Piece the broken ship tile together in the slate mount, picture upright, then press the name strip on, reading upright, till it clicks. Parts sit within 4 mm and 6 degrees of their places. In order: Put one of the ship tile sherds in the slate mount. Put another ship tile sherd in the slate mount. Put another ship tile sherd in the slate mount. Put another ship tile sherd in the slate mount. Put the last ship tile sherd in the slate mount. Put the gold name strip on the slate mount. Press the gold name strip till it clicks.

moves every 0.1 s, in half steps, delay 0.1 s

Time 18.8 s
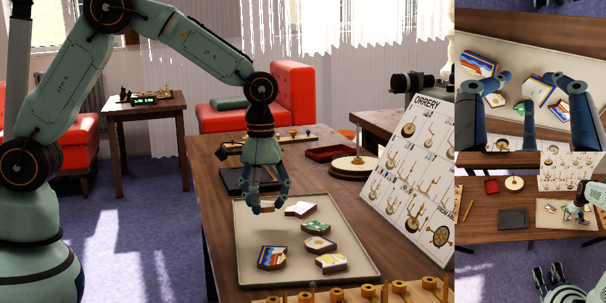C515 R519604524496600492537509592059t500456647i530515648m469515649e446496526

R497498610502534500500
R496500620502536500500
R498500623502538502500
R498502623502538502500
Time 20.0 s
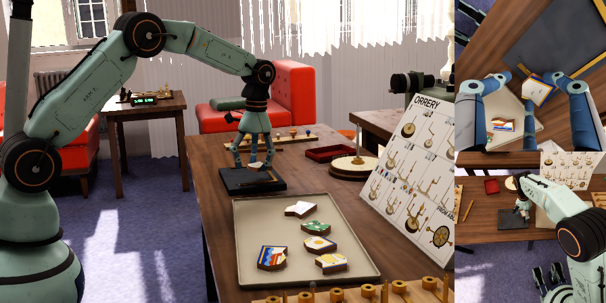C515 R517604602491600500593509536059t500456647i530515648m469516649e454513556

R497500616502534500500
R498504600502530500500
R499510578502524498500
R499516560502520498500
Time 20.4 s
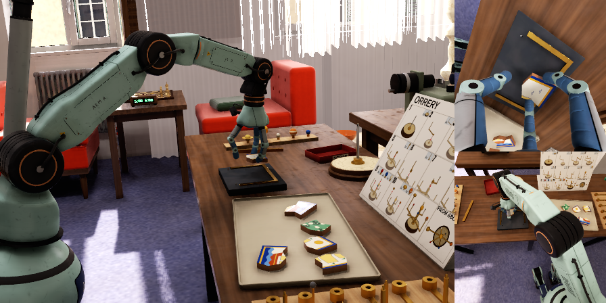C515 R516605624491600503599509514059t500456647i530515648m469516649e456524567

R499520542502514500500
R501518522
R501512508502502498500
hold
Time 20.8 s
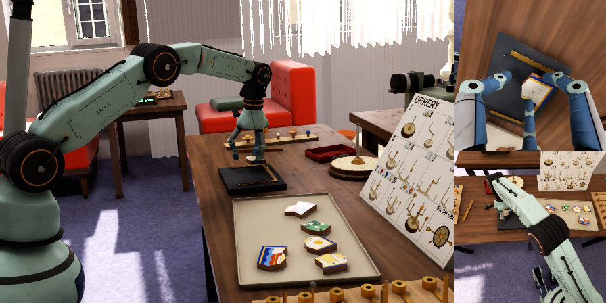C515 R516609630491600504599508507059t500456647i530515648m469515649e457529571

R500500500
hold
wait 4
R498502500498502498500
R496506502498504496500
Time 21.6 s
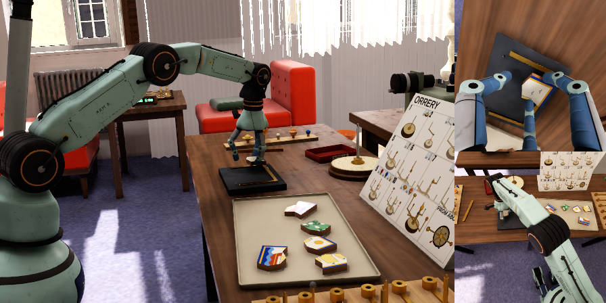C515 R516609630493600504600507507059t500456647i530515648m469515649e457529571

R496510502498502498500
R498512500
R500512500
R500510500
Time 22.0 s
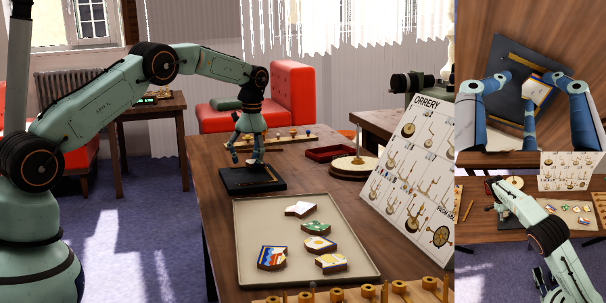C515 R515611630493600503600507506059t500456647i530515648m469515649e457529571

R500510500
R502510500
R502508500
R500506500
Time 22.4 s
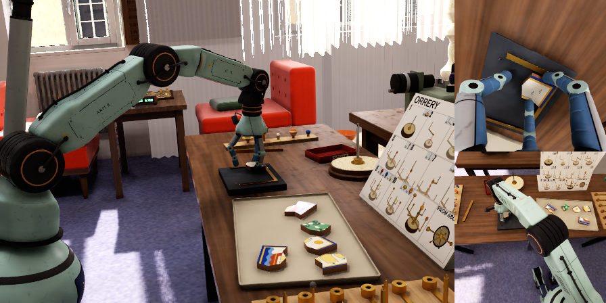C515 R516613630493600503600507506059t500456647i530515648m469515649e457530571

R500504500
R502500502
R502500504
R502500504
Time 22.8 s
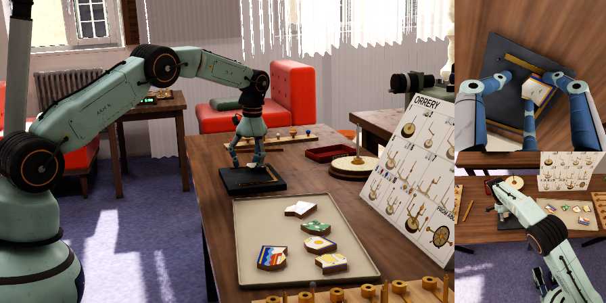C515 R516614631493600503600507506059t500456647i530515648m469515649e457530572

hold
hold
Ri494499499m506499499
R500498500i498500500m502500500
Rt500499500i501501500m499501500
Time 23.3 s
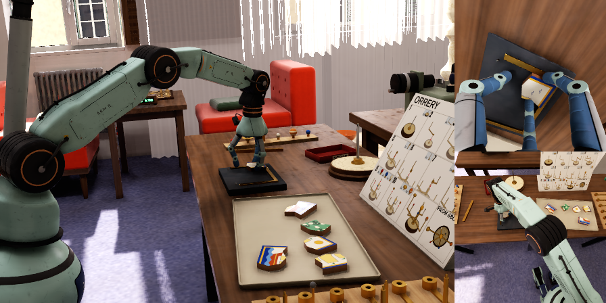C515 R516614631493600503600507506059t500456647i530515648m469515649e457531572

Rt500496500i503502500m497502500
Rt500498500
Rt500502500
Rt500505500i505504499m495504499
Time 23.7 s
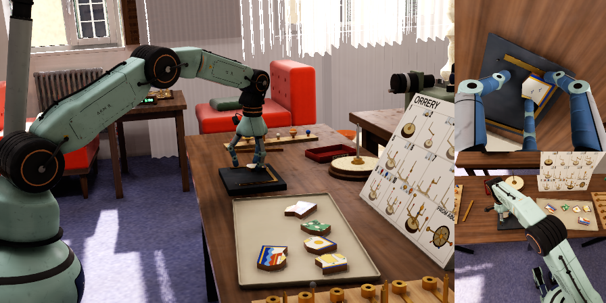C515 R516614631493600503600506506065t500455647i533517648m466517649e457531572

Ri503503499m497503499
Ri502503499m499503499
Ri500501499m501501499
R500498500t500496500i504503499m497503499
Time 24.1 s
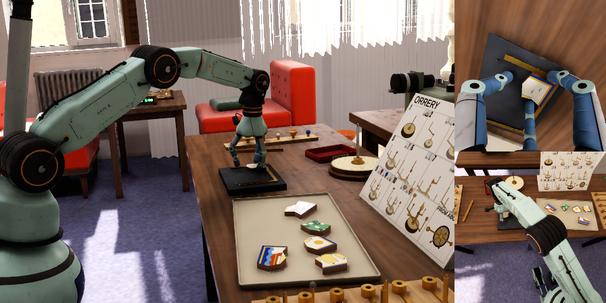C515 R516613631493600503600507506066t500459647i536520647m464520647e457531572

R500484500t500493500i506504500m494504499
R500468500i506504500
R500456498
R501454492
